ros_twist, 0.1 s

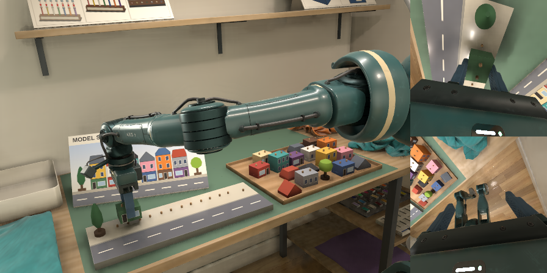R 346 -262 1098, 1 12 -99, -12 -99 -12, 110. L 243 723 843, -1 1 -100, 96 27 -1, 43. Base. Camera -556 619 1290, 94 -13 -32, -16 -98 -7

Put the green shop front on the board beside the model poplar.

right_twist: {linear: {x: 0.000, y: 0.000, z: 0.000}, angular: {x: 0.00, y: 0.00, z: 0.00}}
right_gripper: {position: 0.110}
left_twist: {linear: {x: -0.021, y: 0.073, z: -0.002}, angular: {x: 0.00, y: 0.00, z: 0.00}}
left_gripper: {position: 0.033}
cmd_vel: {linear: {x: 0.000, y: 0.000}, angular: {z: 0.00}}
